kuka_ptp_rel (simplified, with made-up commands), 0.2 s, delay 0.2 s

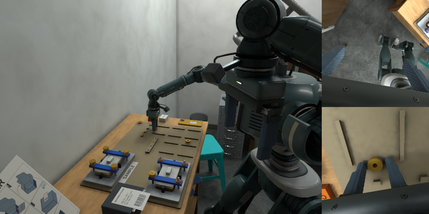R joints 75 82 -95 86 -91 70 28, 391 -531 28, -1 0 -100, 39 92 -1, 37. L joints 152 60 -111 104 -52 115 -133, 331 301 435, 0 0 -100, 0 -100 0, 110. Torso joints 403. Base. Camera 549 628 649, -16 -91 -39, -98 18 -3

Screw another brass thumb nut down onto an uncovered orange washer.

R: PTP_REL {A1 -0.13, A2 -0.03, A3 -0.03, A4 -0.07, A5 0.09, A6 -0.30, A7 -0.12}
L: PTP_REL {A1 -0.04, A2 -0.08, A3 0.00, A4 -0.08, A5 0.00, A6 -0.01, A7 -0.02}
